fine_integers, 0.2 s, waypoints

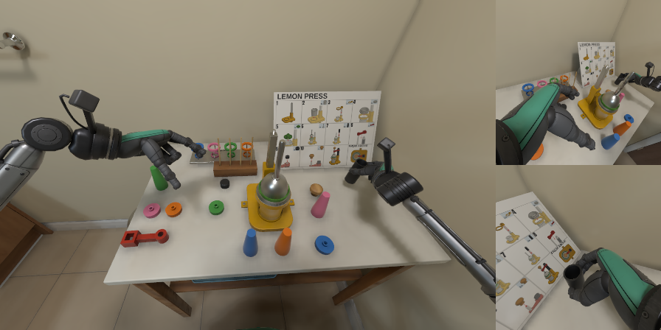R 556 -424 99, 73 20 -65, 26 -97 -1, 31, tips 15 23 124, 24 69 125, 6 69 125, -10 43 56, -22 41 51. L 457 101 241, -27 -69 -67, -94 35 2, 95, tips 15 8 124, 23 -102 125, 6 -102 125, -10 -41 66, -21 -39 60. Base. Camera 151 -7 523, 73 -7 -68, -8 -100 1
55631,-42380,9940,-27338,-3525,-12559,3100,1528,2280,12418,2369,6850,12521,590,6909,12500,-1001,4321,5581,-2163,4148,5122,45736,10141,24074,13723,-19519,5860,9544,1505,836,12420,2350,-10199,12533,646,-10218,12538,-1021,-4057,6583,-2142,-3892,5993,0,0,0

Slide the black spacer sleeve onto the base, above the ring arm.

55727,-41688,11071,-27375,-3685,-12530,1656,1724,4483,11760,2194,5696,12227,533,5770,12107,-1015,4353,5555,-2082,4050,5194,45720,10041,24081,13725,-19519,5860,9529,1507,735,12461,2355,-10164,12617,643,-10237,12537,-1025,-4064,6567,-2095,-3900,5908,5,-15,0
